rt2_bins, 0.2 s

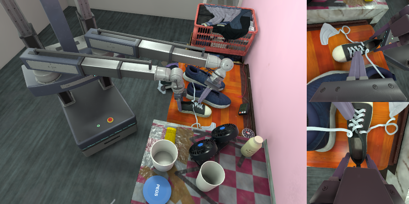R 569 413 32, 15 14 -98, 69 -72 0, 49. L 621 505 75, 7 -60 -80, -82 -49 30, 0. Camera 1034 -57 912, -52 31 -80, 53 85 -1

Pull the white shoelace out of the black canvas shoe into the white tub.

0 128 128 128 128 128 128 123 128 129 127 129 128 128 255
